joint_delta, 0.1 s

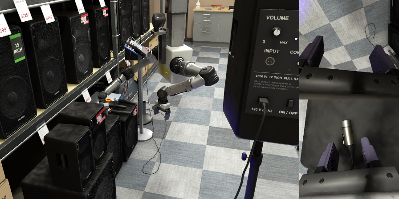R joints 46 31 -70 59 -89 53 -71, 577 -211 613, 8 50 -87, 99 -15 0, 48. L joints 21 103 -47 138 -103 60 67, 279 424 869, 6 -2 -100, 39 -92 5, 94. Torso joints 269. Base. Camera 948 2049 1806, -31 -85 -42, -94 34 0

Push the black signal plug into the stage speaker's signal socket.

R498493502484504500488494 B500500500
